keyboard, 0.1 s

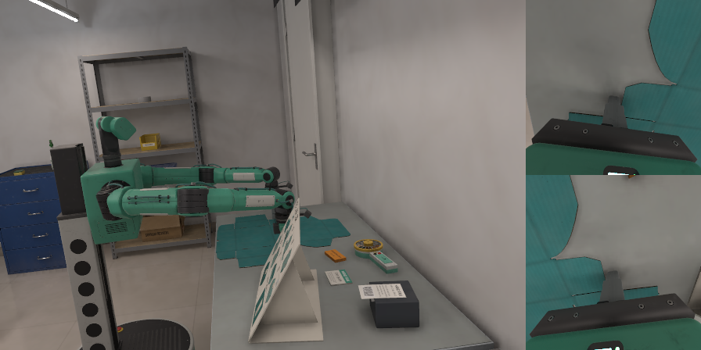R 36 632 1548, 0 100 1, 8 1 -100, 0. L -1 634 2005, -1 100 -1, 8 0 -100, 0. Base. Camera 647, -2 21 98, 100 9 0

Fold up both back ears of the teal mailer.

R> d1 f1
